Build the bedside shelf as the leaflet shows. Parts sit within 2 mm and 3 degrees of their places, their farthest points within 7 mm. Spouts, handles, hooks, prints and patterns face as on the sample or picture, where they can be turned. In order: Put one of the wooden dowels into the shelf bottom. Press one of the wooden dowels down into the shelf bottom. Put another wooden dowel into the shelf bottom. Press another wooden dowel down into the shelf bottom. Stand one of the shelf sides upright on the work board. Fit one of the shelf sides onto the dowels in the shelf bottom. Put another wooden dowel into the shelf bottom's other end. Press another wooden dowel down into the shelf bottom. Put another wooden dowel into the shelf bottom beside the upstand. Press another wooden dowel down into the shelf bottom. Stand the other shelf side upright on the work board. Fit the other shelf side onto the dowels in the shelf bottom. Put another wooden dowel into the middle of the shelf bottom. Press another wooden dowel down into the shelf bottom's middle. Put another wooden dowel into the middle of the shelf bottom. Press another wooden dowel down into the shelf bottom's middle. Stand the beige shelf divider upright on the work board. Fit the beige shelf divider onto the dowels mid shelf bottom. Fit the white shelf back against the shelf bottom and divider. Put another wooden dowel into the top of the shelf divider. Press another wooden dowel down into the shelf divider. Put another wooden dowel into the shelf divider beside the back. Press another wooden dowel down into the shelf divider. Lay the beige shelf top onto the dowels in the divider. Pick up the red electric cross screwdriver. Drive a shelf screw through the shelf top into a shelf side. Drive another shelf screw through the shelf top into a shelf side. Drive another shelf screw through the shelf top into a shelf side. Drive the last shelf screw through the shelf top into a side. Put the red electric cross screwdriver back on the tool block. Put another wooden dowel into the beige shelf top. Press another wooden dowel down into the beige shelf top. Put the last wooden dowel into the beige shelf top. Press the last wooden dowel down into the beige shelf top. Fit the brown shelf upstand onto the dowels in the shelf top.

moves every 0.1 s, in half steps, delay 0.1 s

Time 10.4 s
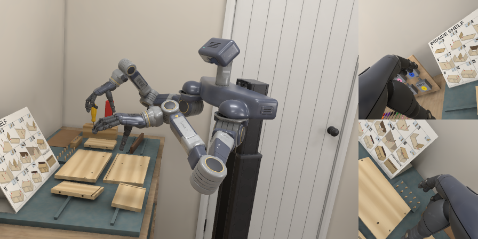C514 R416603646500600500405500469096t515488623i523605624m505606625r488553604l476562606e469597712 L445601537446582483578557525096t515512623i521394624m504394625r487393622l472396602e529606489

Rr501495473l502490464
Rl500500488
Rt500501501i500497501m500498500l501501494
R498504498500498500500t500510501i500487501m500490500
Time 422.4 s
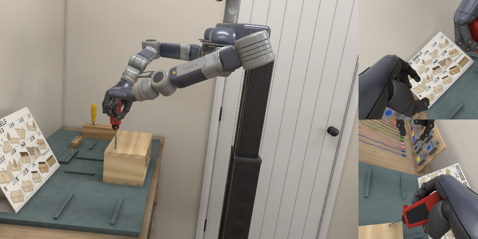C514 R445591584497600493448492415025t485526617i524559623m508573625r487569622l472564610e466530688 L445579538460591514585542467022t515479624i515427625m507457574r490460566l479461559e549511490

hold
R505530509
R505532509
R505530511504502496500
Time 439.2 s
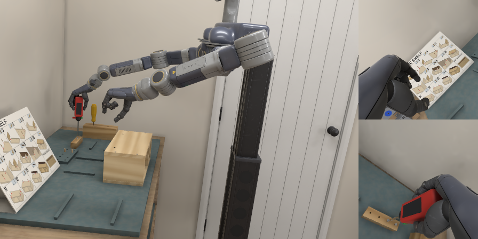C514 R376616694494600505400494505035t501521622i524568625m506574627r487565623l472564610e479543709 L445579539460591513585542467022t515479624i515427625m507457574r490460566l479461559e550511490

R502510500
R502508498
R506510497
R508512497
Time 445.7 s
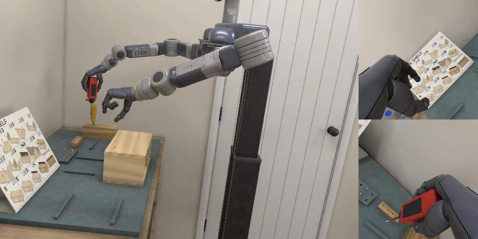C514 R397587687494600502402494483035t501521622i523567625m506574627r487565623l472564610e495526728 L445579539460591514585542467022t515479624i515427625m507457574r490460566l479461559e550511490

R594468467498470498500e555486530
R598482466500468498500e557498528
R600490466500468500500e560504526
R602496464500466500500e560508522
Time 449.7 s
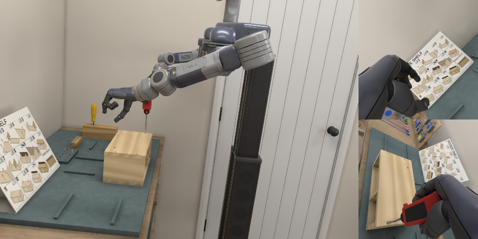C514 R470590660492600496448493415028t488524619i522561624m507573626r487567623l472564610e539534741 L445579539460591514585542467022t515479624i515427625m507457574r490460566l479461559e549511489

R503518510i500477490r502490497
R499520514t535550479m498480493
R498520516
R501522514
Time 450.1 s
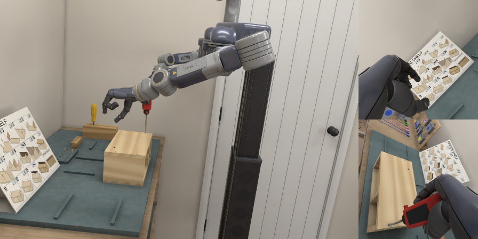C514 R471591659493600495448492415026t484525617i519560623m507572625r486568622l472563609e539535741 L446579538460591514585542467022t515479624i515427625m507457574r490460566l479461559e549511489

R501524512
hold
hold
hold
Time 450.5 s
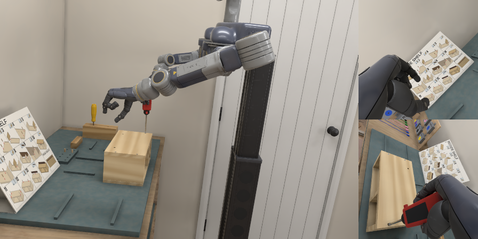C514 R471591660492600496448492415028t487524618i519561624m505572626r486567622l472563609e539535741 L446579538460591514585542467022t515479624i515427625m507457574r490460566l479461559e549511489

R499522514
R501524514
hold
hold
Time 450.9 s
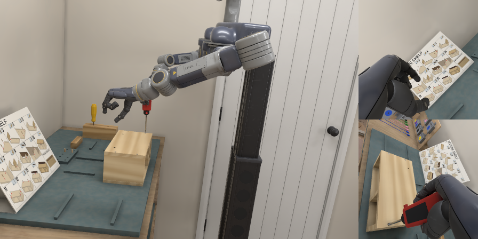C514 R471592660493600496448492415028t487524618i519561624m505572626r486567622l472563609e539535741 L446579538460591514585542467022t515479624i515427625m507457574r490460566l479461559e549511489

hold
R499524514
hold
hold
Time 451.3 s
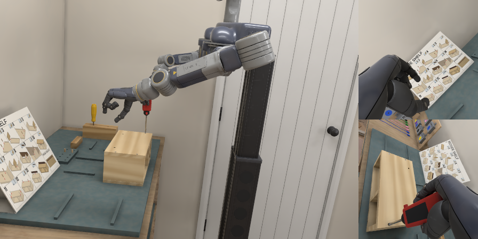C514 R471592660492600495448492415028t487524618i519561624m505572626r486567622l472563609e539536741 L446579538460591514585542467022t515479624i515427625m507457574r490460566l479461559e549511489

R501524514
hold
R499524514
hold
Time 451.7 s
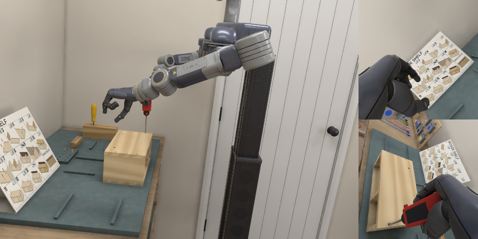C514 R471592660493600496449492415028t487524618i519561624m505572626r486567622l472563609e539536741 L446579538460591514585542467022t515479624i515427625m507457574r490460566l479461559e549511489

hold
R501524514
hold
R501524514
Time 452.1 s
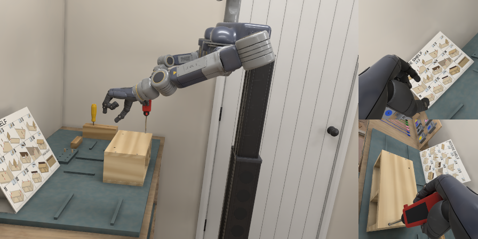C514 R471593660493600495449492415028t487524618i519561624m505572626r486567622l472563609e539536741 L446579538460591514585542467022t515479624i515427625m507457574r490460566l479461559e549511489

R499524514
R499524514
hold
R499524514
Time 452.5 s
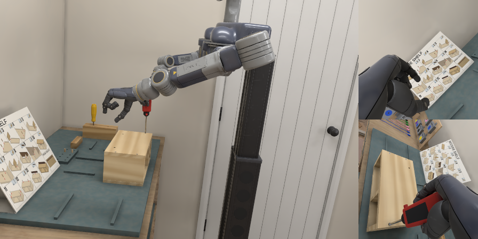C514 R471593660493600496449492415028t487524618i519561624m505572626r486567622l472563609e539536741 L446579538460591514585542467022t515479624i515427625m507457574r490460566l479461559e549511489

hold
R499524514
hold
R501524514
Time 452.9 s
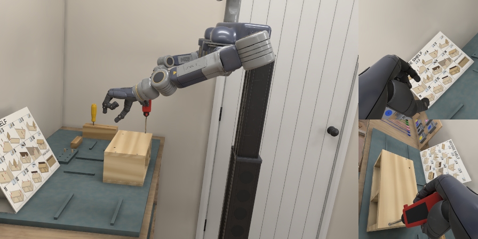C514 R471593660493600496449492414028t487524618i519561624m505572626r486567622l472563609e539536741 L446579538460591514585542467022t515479624i515427625m507457574r490460566l479461559e549511489

hold
R499524514
hold
hold
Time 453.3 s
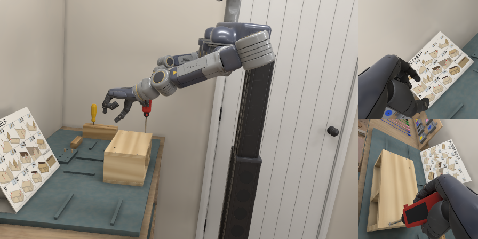C514 R471594659493600496449492414028t487524618i519561624m505572626r486567622l472563609e539536741 L446579538460591514585542467022t515479624i515427625m507457574r490460566l479461559e549511489

hold
R499524514
hold
hold
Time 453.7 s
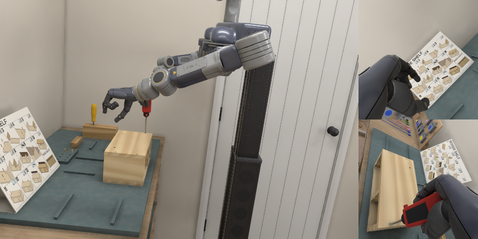C514 R471594659493600496449492414028t487524618i519561624m505572626r486567622l472563609e539537741 L446579538460591514585542467022t515479624i515427625m507457574r490460566l479461559e549511489

R499524514
hold
hold
R499524514
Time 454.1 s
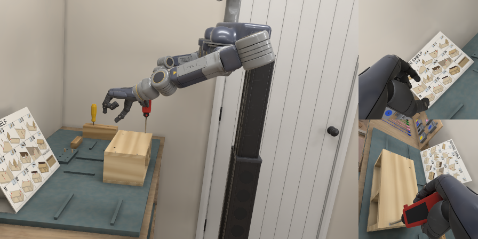C514 R471594659493600496449493414028t487524618i519561624m505572626r486567622l472563609e539537741 L446579538460591514585542467022t515479624i515427625m507457574r490460566l479461559e549511489

hold
hold
R498524516
hold
